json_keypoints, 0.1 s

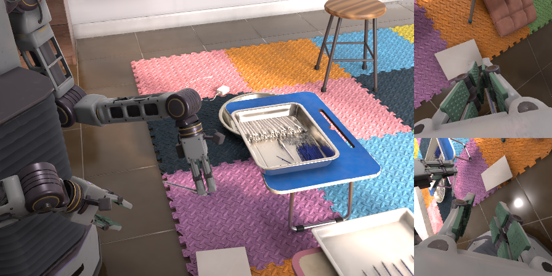R 496 31 508, 8 66 -75, -9 -74 -66, 40. L 567 306 416, 37 -18 -91, 48 -81 35, 9. Camera 1121 -551 1252, -45 70 -56, 86 52 -3
{"right": {"points": [485.5, -48.3, 597.9, 498.5, 52.8, 527.8, 492.8, 8.4, 488.3]}, "left": {"points": [523.6, 327.2, 525.4, 574.4, 294.3, 420.8, 560.6, 317.7, 410.7]}}

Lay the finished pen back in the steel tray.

{"right": {"points": [486.3, -54.8, 602.2, 498.6, 46.2, 532.0, 493.0, 1.8, 492.5]}, "left": {"points": [528.1, 377.6, 525.7, 572.1, 365.2, 414.3, 558.3, 378.9, 409.1]}}
